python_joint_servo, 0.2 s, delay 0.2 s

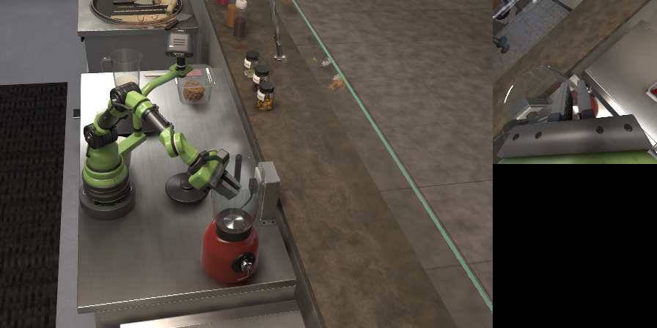R joints 13 31 74 37 41 117, 482 -36 352, 77 26 -59, 22 -97 -14, 12. Camera 983 -886 1278, -37 67 -65, 84 54 8
arm.servo_j([0.233, 0.537, 1.296, 0.653, 0.716, 2.041])
arm.gripper.move(0.012)

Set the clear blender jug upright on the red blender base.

arm.servo_j([0.238, 0.539, 1.319, 0.687, 0.717, 2.014])
arm.gripper.move(0.000)
